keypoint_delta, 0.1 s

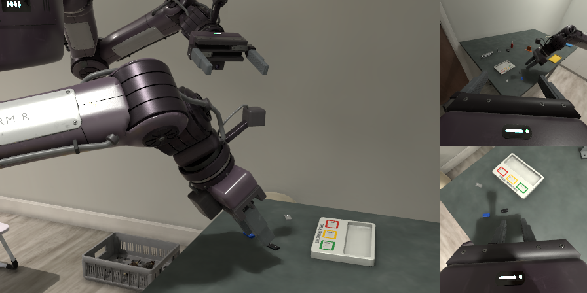R 51 295 634, 49 82 29, 51 0 -86, 31. L 30 99 946, 38 36 -85, -91 -5 -42, 110. Camera 345, 0 26 97, 100 0 0

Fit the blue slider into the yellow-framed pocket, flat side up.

R498503530503499499501499498 L500500500500500500500500500
